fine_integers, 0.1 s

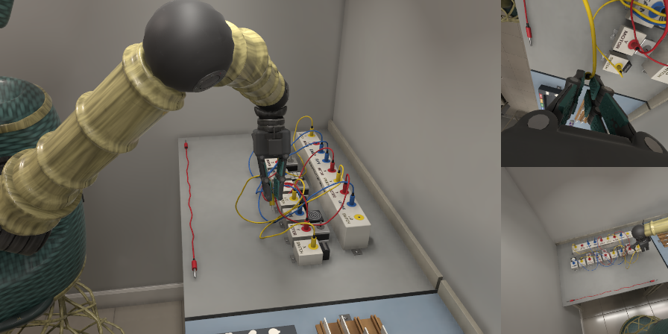R 612 -234 198, -10 -32 -94, 96 -28 -1, 12. Base. Camera 175 -1055 810, 36 78 -51, 91 -42 1
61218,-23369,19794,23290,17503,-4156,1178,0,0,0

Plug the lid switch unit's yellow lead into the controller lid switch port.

65881,-24759,21179,25331,17177,-1760,0,6,2,-1
